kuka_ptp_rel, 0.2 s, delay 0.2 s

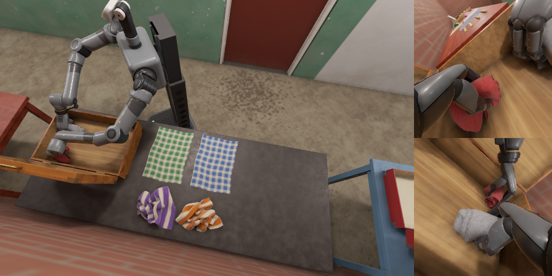R joints 66 32 -79 80 70 -38 8, 635 47 799, 0 1 -100, 56 83 1, 21, tips 16 27 123, 25 63 124, 6 65 124, -14 58 121. L joints 55 43 -59 68 71 -43 -2, 724 186 797, 0 0 -100, -83 55 0, 19, tips 17 -27 124, 25 -63 125, 6 -63 125, -13 -57 121. Torso joints 618. Base. Camera 94 925 1999, -19 -34 -92, -90 43 3

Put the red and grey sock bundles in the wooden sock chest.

R: PTP_REL {A1 -0.02, A2 -0.06, A3 0.00, A4 -0.13, A5 0.07, A6 0.03, A7 -0.12}
R: GRIP(36.0)
R: SET_thumb({thumb_x -0.1, thumb_y -13.0, thumb_z 2.2})
R: SET_index({index_x 0.9, index_y 14.3, index_z 3.4})
R: SET_middle({middle_x 0.0, middle_y 12.8, middle_z 2.0})
R: SET_ring({ring_x -0.8, ring_y 13.6, ring_z 2.0})
L: GRIP(32.7)
L: SET_thumb({thumb_x -0.4, thumb_y 13.2, thumb_z 2.5})
L: SET_index({index_x 0.9, index_y -14.8, index_z 3.0})
L: SET_middle({middle_x 0.0, middle_y -13.9, middle_z 2.8})
L: SET_ring({ring_x -0.9, ring_y -15.6, ring_z 3.2})
